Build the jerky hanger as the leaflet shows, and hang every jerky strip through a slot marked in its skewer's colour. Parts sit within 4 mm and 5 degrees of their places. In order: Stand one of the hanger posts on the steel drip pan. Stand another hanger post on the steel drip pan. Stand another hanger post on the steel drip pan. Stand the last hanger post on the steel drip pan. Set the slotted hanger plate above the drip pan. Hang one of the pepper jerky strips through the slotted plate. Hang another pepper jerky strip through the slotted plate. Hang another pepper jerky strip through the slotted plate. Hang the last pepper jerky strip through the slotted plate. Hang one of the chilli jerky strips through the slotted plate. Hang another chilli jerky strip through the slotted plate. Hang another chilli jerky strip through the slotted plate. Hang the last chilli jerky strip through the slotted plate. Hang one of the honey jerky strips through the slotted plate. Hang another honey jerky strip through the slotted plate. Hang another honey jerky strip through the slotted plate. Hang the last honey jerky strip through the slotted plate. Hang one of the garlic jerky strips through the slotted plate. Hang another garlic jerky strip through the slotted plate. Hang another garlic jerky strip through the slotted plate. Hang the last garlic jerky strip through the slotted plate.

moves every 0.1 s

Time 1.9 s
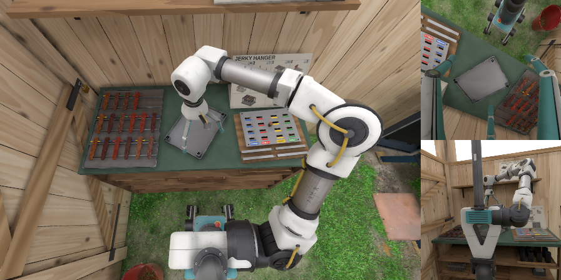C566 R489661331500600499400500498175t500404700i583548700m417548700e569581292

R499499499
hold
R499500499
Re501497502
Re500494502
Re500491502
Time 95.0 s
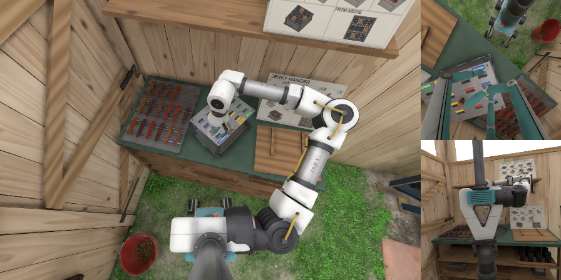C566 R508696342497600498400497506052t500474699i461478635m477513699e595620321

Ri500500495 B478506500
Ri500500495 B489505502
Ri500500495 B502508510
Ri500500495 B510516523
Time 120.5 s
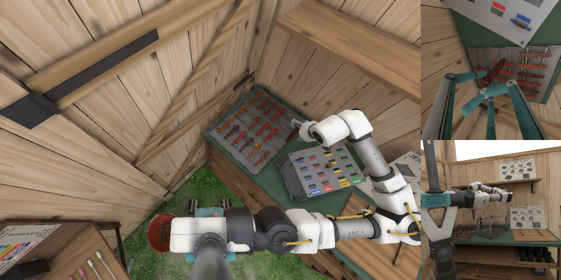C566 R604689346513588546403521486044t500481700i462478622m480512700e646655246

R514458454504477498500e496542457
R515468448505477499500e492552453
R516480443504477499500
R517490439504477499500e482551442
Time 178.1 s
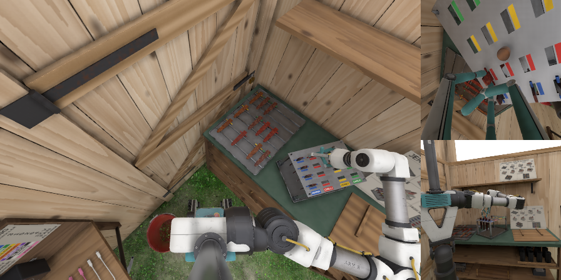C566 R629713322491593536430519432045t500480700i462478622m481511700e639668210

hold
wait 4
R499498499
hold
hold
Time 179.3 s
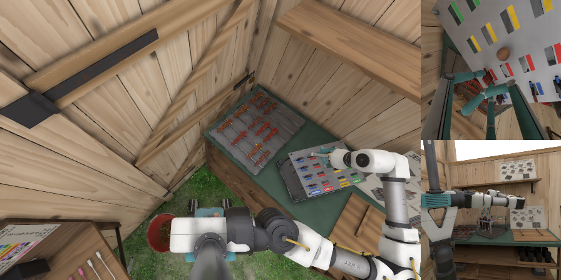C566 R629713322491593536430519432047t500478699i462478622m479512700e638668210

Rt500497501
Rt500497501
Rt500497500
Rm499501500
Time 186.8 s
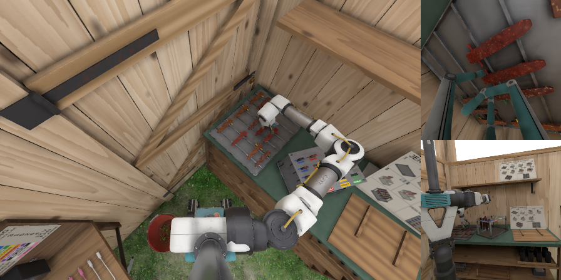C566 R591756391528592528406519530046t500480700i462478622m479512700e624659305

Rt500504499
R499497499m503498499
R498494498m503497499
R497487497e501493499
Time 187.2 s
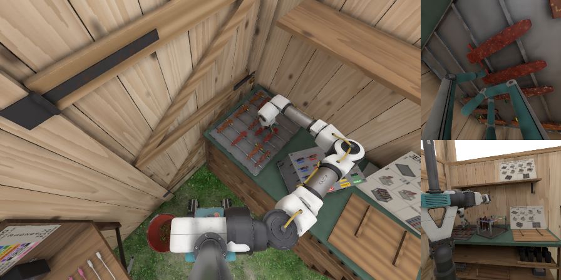C566 R591755391528592528406519529045t500482700i462478622m480513700e624659305

R495478495500499500500m502496499
R492467492500498500500
R488456489500497499500
R486447485500496499500
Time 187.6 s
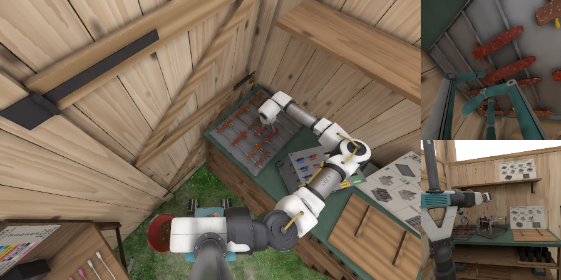C566 R588744388527592529406520527045t500482700i462478622m479512700e625655303

R483442480501495499500
R484440475501493499500
R487440470501491499500e515481476
R494441466502489499500e519482468
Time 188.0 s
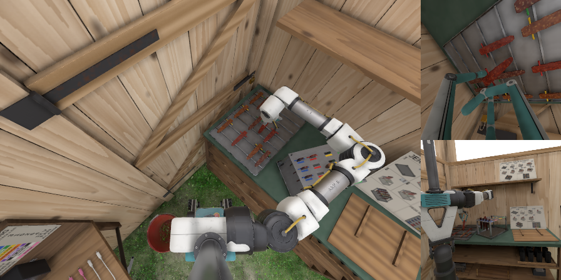C566 R584725381525591533404520519045t500482700i462478622m479512700e629648298

R501443463502488499500
R510446461502487499500
R518448459502485499500
R524450459503484499500
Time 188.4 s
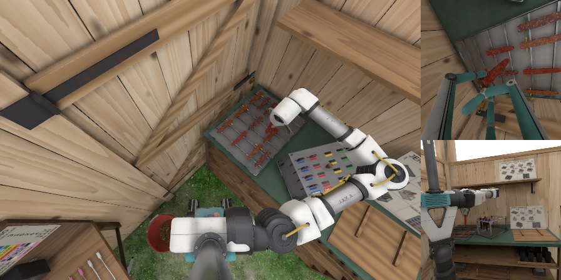C566 R587706369520590539402520504044t500482699i462478622m479511700e637644283

R528451458503484499500
R530452457503484499500
R531453457503484499500
R532456456503483498500
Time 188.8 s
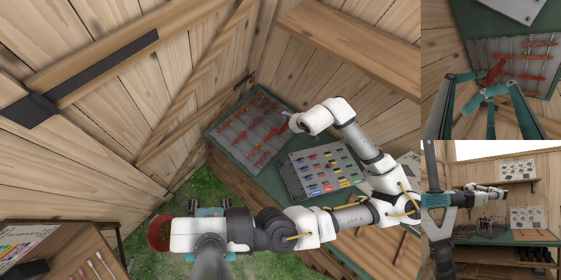C566 R597691355513588546403521486045t500482700i462478622m479512700e644648261

R533458455503483498500
R534463453503482498500
R536469451503482499500e498536433
R538476449504482499500e493541433
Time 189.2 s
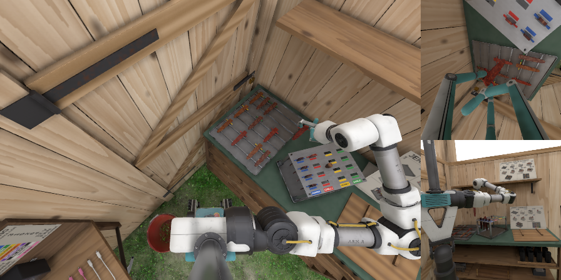C566 R609679341504586552408524468045t500482700i462478622m479512700e646657239

R540483447504482499500e488543436
R541491446503482498500e484542440
R541497447503482498500e480541444
R538503450503483498500e478538450
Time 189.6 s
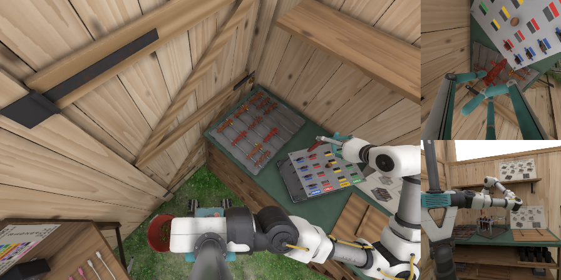C566 R622676324494583555417527450045t500482700i462478622m479512700e641671220

R533509455503485499500e478534458
R526514464502488499500e480529466
R518517475501492499500e484522476
R511516485500495499500
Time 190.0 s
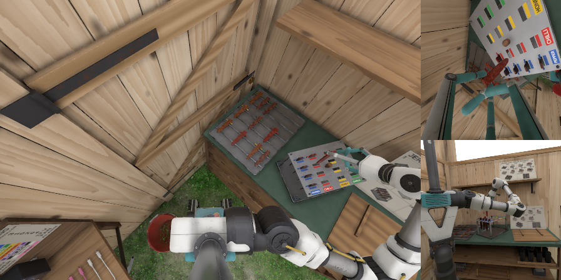C566 R631680312487582556425529441045t500482700i462478622m479512700e634681208

R505512493
R501507497
hold
R498501500
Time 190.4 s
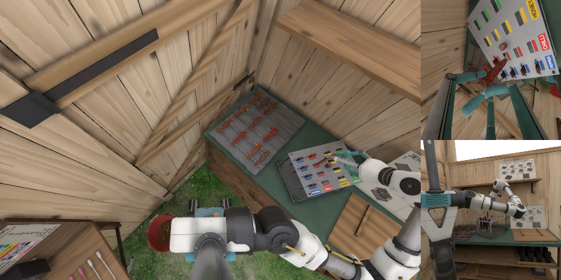C566 R632683311486582556426529439045t500482700i462478622m479512700e633683205

hold
hold
hold
hold
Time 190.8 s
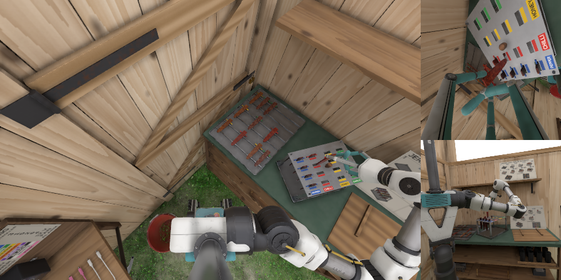C566 R632683311486582556426529439045t500482700i462478622m479512700e633683205

hold
R499499501
R499499502
hold
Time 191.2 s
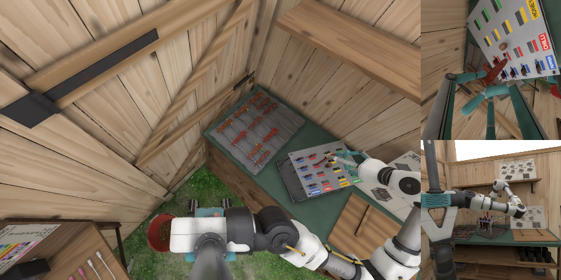C566 R632683311486582556426529439045t500482700i462478622m479512700e633683205

hold
hold
R499499500501499500500
R500500501501498500500
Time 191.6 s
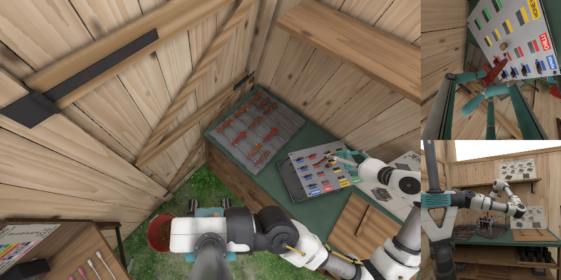C566 R632684312486582556426529439045t500482700i462478622m479512700e633683205

R501502501500497500500
R502503502500496500500
R502503503
R501504503500497500500
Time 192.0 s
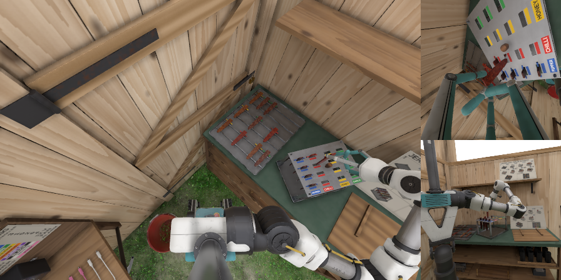C566 R633685312484582556428529436045t500482700i462478622m479512700e633683205

R500505503
R498507504
R498508503
R498507501
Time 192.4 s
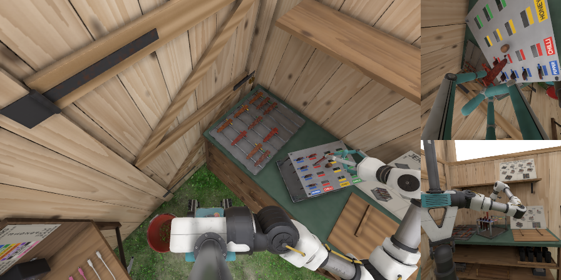C566 R632687313483582555429529435045t500482700i462478622m479512700e633683205

R499504500
hold
hold
hold
R498507499499500500500e498505500
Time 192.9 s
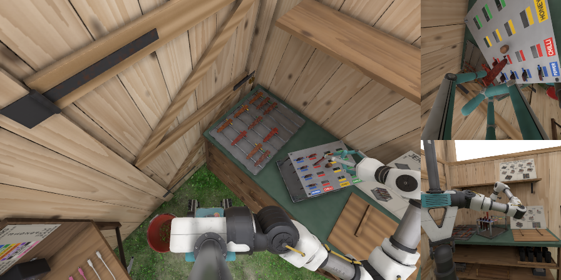C566 R633688313483582555429529436045t500482700i462478622m479512700e632684204

R498515499497500499500e497505498
R498524499493500498500e499501498
R497528500490500496500e502494500
R497532500487500495500e506487504
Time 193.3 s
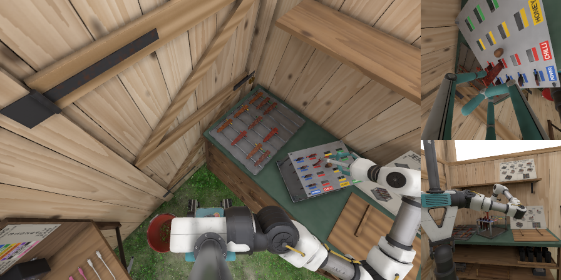C566 R632697313485586549430526433045t500482700i462478622m479512700e632684204

R497534501486500495500e507487505
R498533500488500496500e505491503
R498530500492500497500e502494502
R499526499495500498500e499499497
